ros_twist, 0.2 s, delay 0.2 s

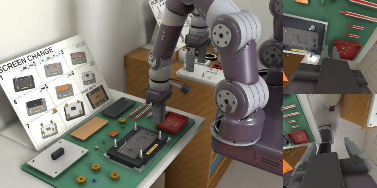R 345 -188 176, 0 0 -100, 0 -100 0, 94. L 351 85 68, 0 -1 -100, 1 -100 1, 16. Base. Camera -127 947 682, 47 -75 -47, -84 -54 1

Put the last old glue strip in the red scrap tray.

right_twist: {linear: {x: 0.000, y: 0.000, z: 0.000}, angular: {x: 0.00, y: 0.00, z: 0.00}}
right_gripper: {position: 0.094}
left_twist: {linear: {x: 0.040, y: 0.208, z: -0.002}, angular: {x: 0.00, y: 0.00, z: 0.00}}
left_gripper: {position: 0.016}
cmd_vel: {linear: {x: 0.000, y: 0.000}, angular: {z: 0.00}}
